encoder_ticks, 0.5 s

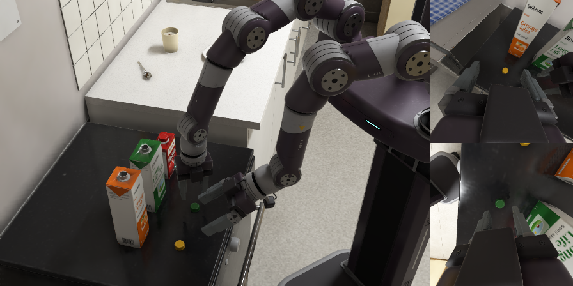R joints 0 56 37 60 -1 24 -75, 509 -187 66, 4 -1 -100, 97 -24 4, 48. L joints -24 53 35 86 0 -49 0, 555 -27 152, 75 -33 -57, -40 -91 0, 94. Torso joints 903. Camera 956 729 1092, -38 -67 -64, -87 50 -1
2043,2691,2470,2736,2038,2318,1198,48,1779,2648,2441,3026,2046,1493,2048,94,903

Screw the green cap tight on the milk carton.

2037,2775,2438,2675,2032,2352,1094,48,1779,2648,2441,3026,2045,1492,2048,94,903
